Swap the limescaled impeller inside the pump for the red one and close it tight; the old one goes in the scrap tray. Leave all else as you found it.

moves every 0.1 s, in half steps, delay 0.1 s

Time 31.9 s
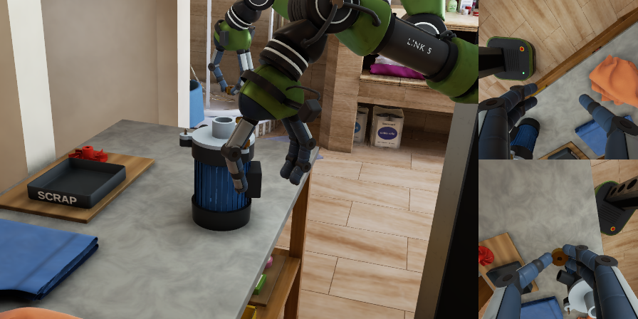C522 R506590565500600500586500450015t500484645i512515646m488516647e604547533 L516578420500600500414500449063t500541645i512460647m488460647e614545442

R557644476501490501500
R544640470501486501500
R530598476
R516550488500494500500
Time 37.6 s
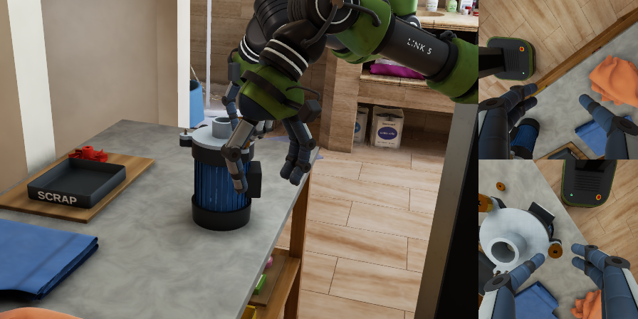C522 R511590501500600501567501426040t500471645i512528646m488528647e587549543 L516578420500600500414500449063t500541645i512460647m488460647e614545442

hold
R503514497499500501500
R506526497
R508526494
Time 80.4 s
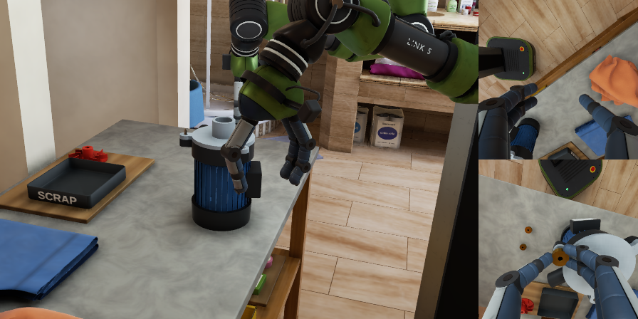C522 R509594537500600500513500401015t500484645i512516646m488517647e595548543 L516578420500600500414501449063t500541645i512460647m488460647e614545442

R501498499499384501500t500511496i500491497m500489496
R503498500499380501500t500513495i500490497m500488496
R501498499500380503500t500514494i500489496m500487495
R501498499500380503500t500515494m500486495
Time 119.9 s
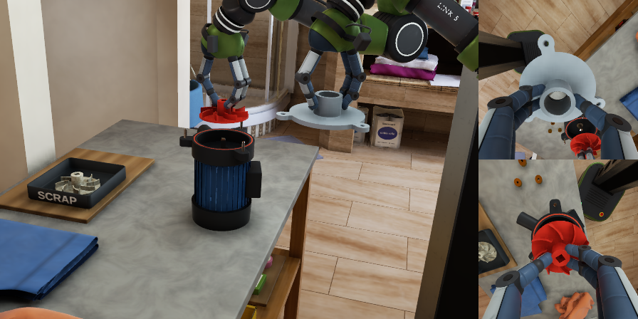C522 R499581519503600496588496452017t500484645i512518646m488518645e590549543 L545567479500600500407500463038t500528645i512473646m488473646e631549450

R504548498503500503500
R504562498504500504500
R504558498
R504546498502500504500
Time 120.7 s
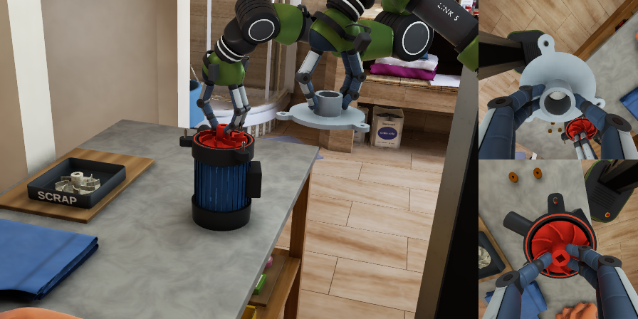C522 R499595519501600499588499452017t500484645i512518646m488518645e593549545 L545567479500600500407500463038t500528645i512473646m488473646e631549450

R503524500
R503516500
R503508500
hold
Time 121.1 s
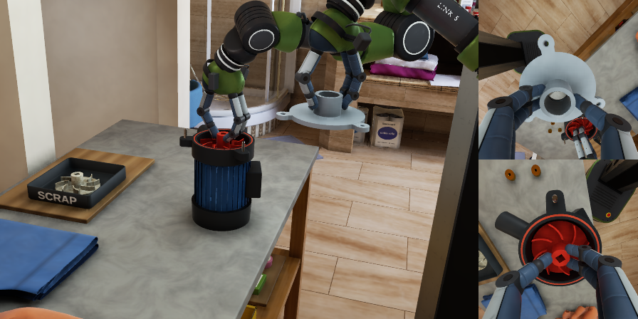C522 R499599519501600499588499452017t500484645i512518646m488518645e593549545 L545567479500600500407500463038t500528645i512473646m488473646e631549450

hold
Rt500517493i500485494m500484494
Rt500506498i500495498m500494498
Rt500499500i500501500m500501500
Rt500498500i500502500m500502500
Rt500497500i500503500m500503500
Rt500496500i500504500m500504500
Rt500486500i500512500m500511500
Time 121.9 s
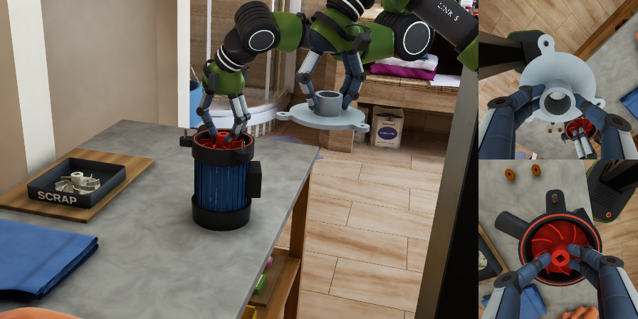C522 R499599519501600499588499452024t500481645i512522646m488521646e593549545 L545567479500600500407500463038t500528645i512473646m488473646e631549450

Rt500488500i500509500m500509500
Rt500492500i500505500
hold
R503494500m500500501
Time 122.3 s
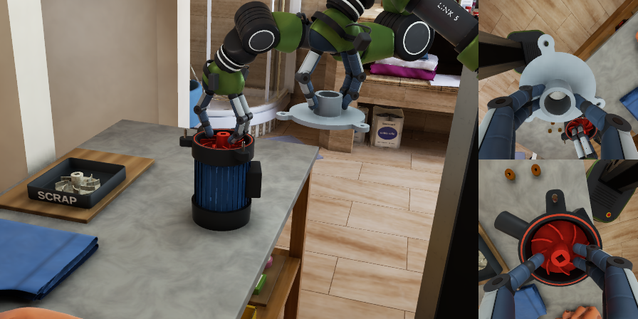C522 R499599519501600499588499452044t500469645i512530646m488530646e593549545 L545567479500600500407500463038t500528645i512473646m488473646e631549450

R503468500
R503440506500502500500
R506420538500508500500
R512418576500514500500 L499498504
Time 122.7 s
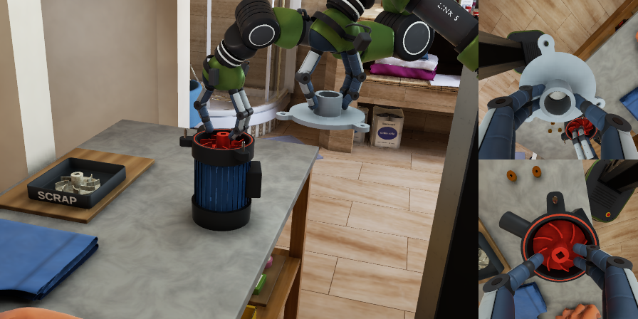C522 R499593519500600499587499451044t500469645i512530646m488530647e593549544 L545567479500600500407500463038t500528645i512473646m488473646e631549450

R518432617501522499500 L477500522500504500500
R520450641503528500500 L451502545500506500500
R522470656503534500500 L421504571500510500500
R521492660503534500500 L399506589499510501500
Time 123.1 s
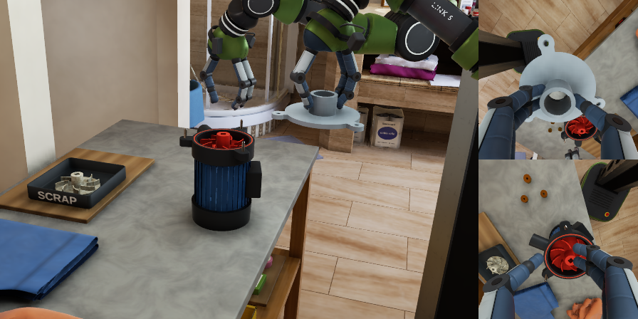C522 R501582538500600499580499441044t500469645i512530646m488530647e598548542 L540568483500600500406500465038t500528645i512473646m488473646e624548454

R521524655503532500500 L388506598499512501500
R520558641503526500500 L384506600499510501500
R518596614503518500500 L385512598501510501500
R515624587 L389522597501508501500
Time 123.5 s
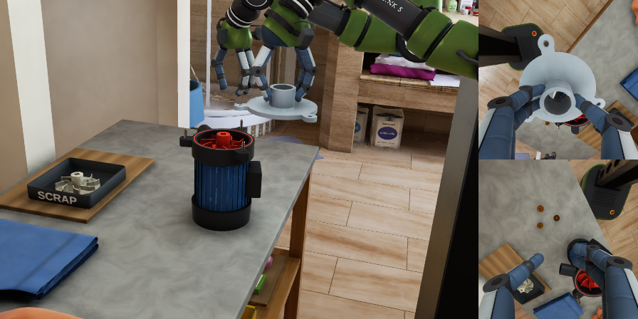C522 R504587563501600499569499428044t500469645i512530646m488530647e600548537 L522570499501600499404500471038t500528645i512473646m488473646e606541465

R514644567 L395544591501508501500
R514652559 L404562583
R512656555501498501500 L428574564500504503500
R511654553501496501500 L454572542
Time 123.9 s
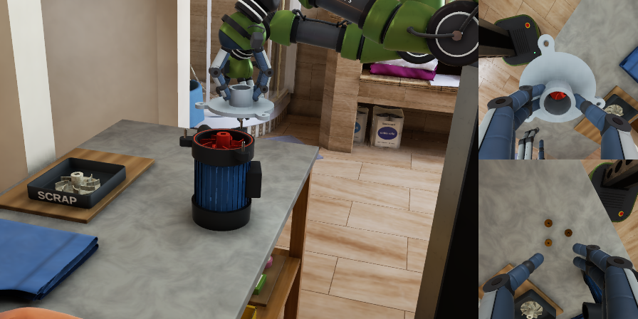C522 R506610575501600499567499426044t500469645i512530646m488530647e599548534 L504578515501600498403501475038t500528645i512473646m488473646e592531475

R511640548 L480552519
R509618541503496503500
R507578525
L504500498
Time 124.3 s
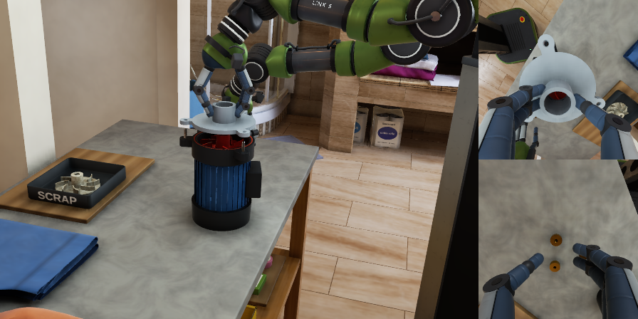C522 R507633583501600499569499427044t500469645i512530646m488530647e592549535 L499586519500600498403500476038t500528645i512473646m488473646e590529477

L504498498501500501500
hold
hold
hold
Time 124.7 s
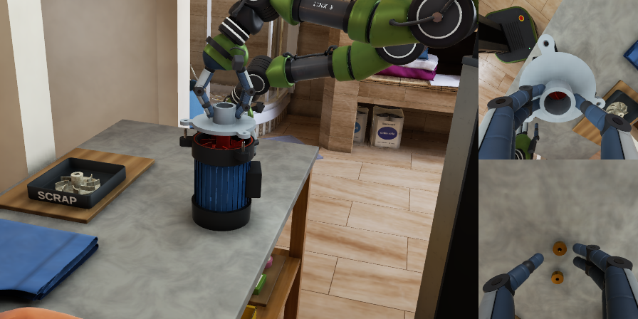C522 R508636584500600500569500427044t500469645i512530646m488530647e592549535 L500586519500600499403499476038t500528645i512473646m488473646e590529477

hold
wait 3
L503506500500502500500
L503516500
L503526500
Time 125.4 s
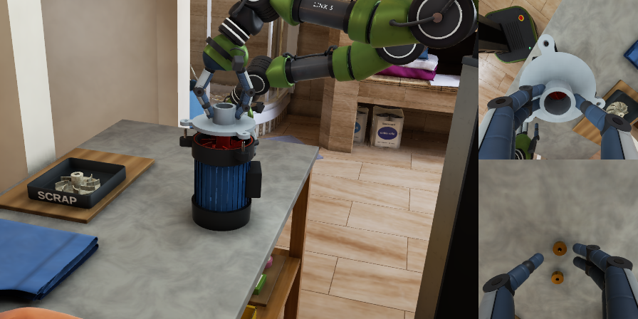C522 R508636584500600500569500427044t500469645i512530646m488530647e592549535 L500587519500600499403500476038t500528645i512473646m488473646e590529477

L503528500
L503528500
L504526498
L504516498
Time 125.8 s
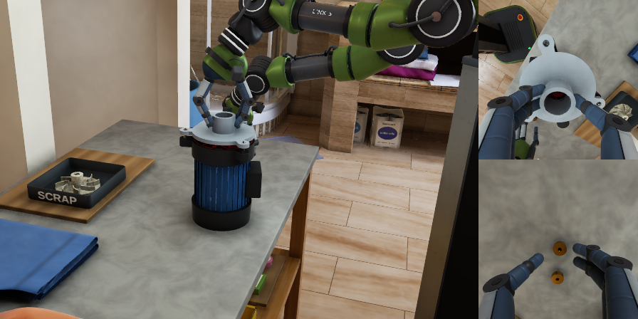C522 R507636584500600500569500427044t500469645i512530646m488530647e592549535 L500592519500600499403500476038t500528645i512473646m488473646e590529477

hold
L503500500t500470488i500525491m500525491
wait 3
Lt500484495i500513496m500513496
Lt500501500i500501500m500501500
Lt500501500i500499500m500499500
Lt500502500i500498500m500498500
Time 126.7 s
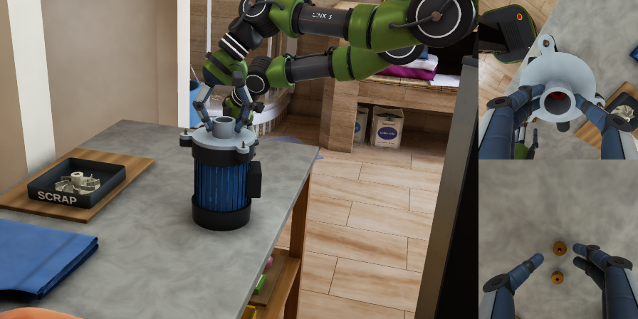C522 R508636584500600500569500427044t500469645i512530646m488530647e592549535 L500594519500600499403499476042t500531645i512471646m488471646e590529477

Lt500503500i500496500m500497500
Lt500507500i500492500m500492500
Lt500511500i500490500m500490500
Lt500508500
hold
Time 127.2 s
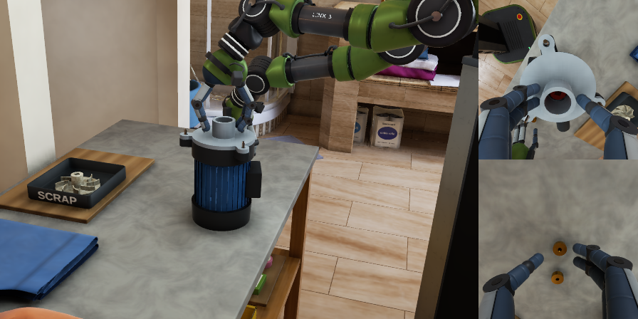C522 R507636584500600500569500427044t500469645i512530646m488530647e592549535 L500594519500600499403500476061t500540645i512462646m488462646e590529477

hold
L504482498
L504452498
L518426484
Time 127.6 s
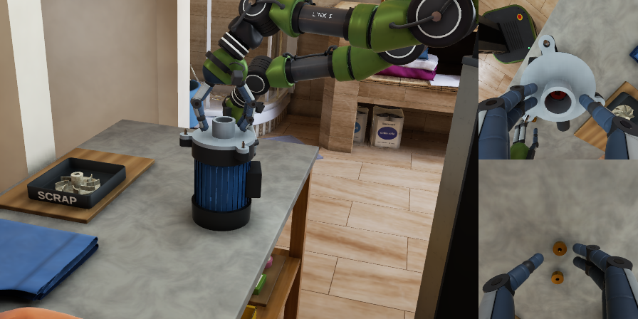C522 R507636584500600500569500427044t500469645i512530646m488530647e592549535 L500591519500600499403500476063t500541645i512461646m488461646e590529477

L544414461500498500500
L578428433500494500500
R504498498 L605454409500492500500
L621478394499490499500
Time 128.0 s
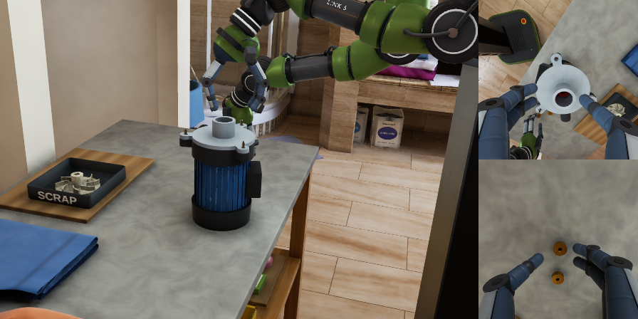C522 R507636584500600500569500427044t500469645i512530646m488530647e592549535 L509579510499600500403499474063t500541645i512461646m488460646e600537470

L628492387500490497500
L628496387500488497500
L628498387500486497500
L630498388499484499500
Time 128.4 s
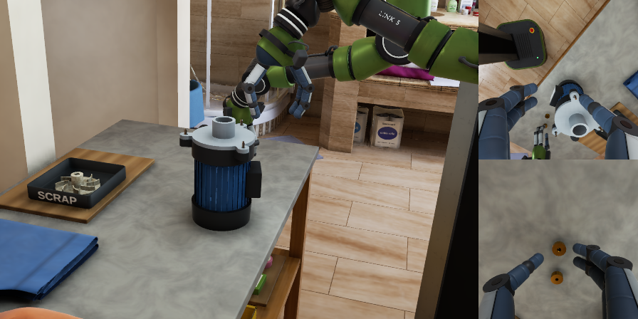C522 R508636584500600500569500427044t500469645i512530646m488530647e592549535 L530578491499600500405499468063t500541645i512461646m488460646e619547457

L631498387499482499500
L631498387499480499500
L631498387499478499500
L623498393499478499500
